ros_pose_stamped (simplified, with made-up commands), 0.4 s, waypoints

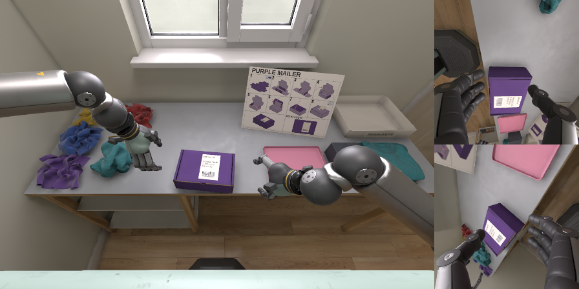R 423 -149 937, 55 28 -79, -70 -36 -62, 75, tips 0 -47 145, 23 45 147, 0 45 147, -23 45 147. L 501 218 940, 12 -20 -97, 99 -8 14, 75, tips 0 47 145, 23 -46 147, 0 -46 147, -23 -45 147. Base. Head 0 52. Camera 129 0 1480, 61 0 -79, 0 -100 0
right_pose: {position: {x: 0.4233, y: -0.1495, z: 0.9371}, orientation: {x: -0.807, y: 0.493, z: -0.169, w: 0.278}}
right_gripper: {position: 0.0747}
right_thumb: {thumb_x: 0.0000, thumb_y: -0.0470, thumb_z: 0.1452}
right_index: {index_x: 0.0230, index_y: 0.0454, index_z: 0.1468}
right_middle: {middle_x: 0.0000, middle_y: 0.0455, middle_z: 0.1470}
right_ring: {ring_x: -0.0230, ring_y: 0.0450, ring_z: 0.1467}
left_pose: {position: {x: 0.5012, y: 0.2180, z: 0.9402}, orientation: {x: 0.735, y: 0.668, z: -0.023, w: 0.118}}
left_gripper: {position: 0.0750}
left_thumb: {thumb_x: 0.0000, thumb_y: 0.0469, thumb_z: 0.1451}
left_index: {index_x: 0.0230, index_y: -0.0460, index_z: 0.1467}
left_middle: {middle_x: 0.0000, middle_y: -0.0458, middle_z: 0.1466}
left_ring: {ring_x: -0.0230, ring_y: -0.0454, ring_z: 0.1466}
base: {forward: 0.0000, left: 0.0000, turn_left: 0.000}
head: {pan: -0.001, tilt: 0.908}

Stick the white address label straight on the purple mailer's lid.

right_pose: {position: {x: 0.4234, y: -0.1501, z: 0.9363}, orientation: {x: -0.807, y: 0.494, z: -0.169, w: 0.278}}
right_gripper: {position: 0.0754}
right_thumb: {thumb_x: 0.0000, thumb_y: -0.0474, thumb_z: 0.1452}
right_index: {index_x: 0.0230, index_y: 0.0458, index_z: 0.1468}
right_middle: {middle_x: 0.0000, middle_y: 0.0458, middle_z: 0.1470}
right_ring: {ring_x: -0.0230, ring_y: 0.0459, ring_z: 0.1466}
left_pose: {position: {x: 0.4999, y: 0.2348, z: 0.9434}, orientation: {x: 0.735, y: 0.666, z: -0.027, w: 0.121}}
left_gripper: {position: 0.0756}
left_thumb: {thumb_x: 0.0000, thumb_y: 0.0473, thumb_z: 0.1451}
left_index: {index_x: 0.0230, index_y: -0.0461, index_z: 0.1466}
left_middle: {middle_x: 0.0000, middle_y: -0.0463, middle_z: 0.1466}
left_ring: {ring_x: -0.0230, ring_y: -0.0450, ring_z: 0.1473}
head: {pan: -0.003, tilt: 0.906}
